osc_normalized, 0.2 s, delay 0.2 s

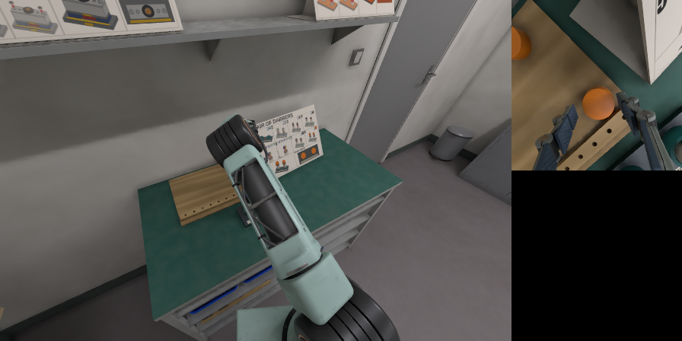R 675 123 67, 10 1 -100, -10 -100 -2, 66. Base. Camera 2 129 736, 72 -5 -69, -7 -100 0

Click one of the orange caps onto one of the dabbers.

[0.004, -0.002, -0.057, 0.000, 0.000, 0.000, 0.04, 0.000, 0.000, 0.000]
